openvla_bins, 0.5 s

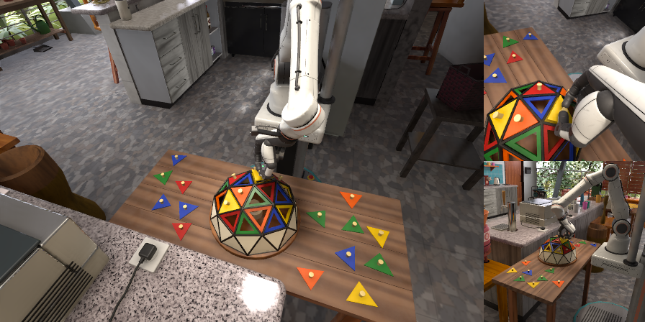R 65 43 821, -14 87 47, -22 -49 84, 1, tips 24 50 155, 26 80 157, 9 64 91, -14 60 81, -31 58 74. Base. Camera 789, -4 -71 -70

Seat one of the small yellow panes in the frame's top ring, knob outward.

127 137 132 128 128 128 0 129 128 127 128 128 128 128 128 128 128 128 128 128 128 128 128 128 128
